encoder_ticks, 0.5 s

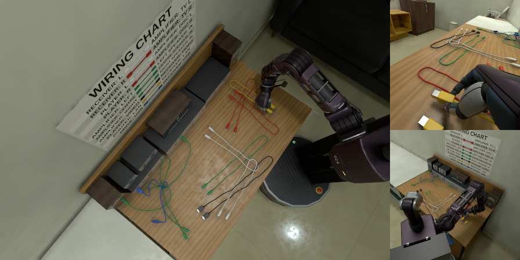R joints 136 52 128 106 -132 -61 -135, 220 -377 35, -26 42 -87, 85 52 0, 5, tips 13 26 105, 13 50 106, 6 37 55, -8 34 50, -18 33 45. Torso joints 567. Base. Camera 721 -138 1240, -9 -23 -97, -93 38 0
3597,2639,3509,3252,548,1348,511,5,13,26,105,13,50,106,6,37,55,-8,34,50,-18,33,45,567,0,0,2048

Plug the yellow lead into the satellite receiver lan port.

3604,2629,3499,3258,549,1342,512,0,14,32,103,14,43,104,6,37,55,-8,35,49,-18,34,45,567,0,0,2048
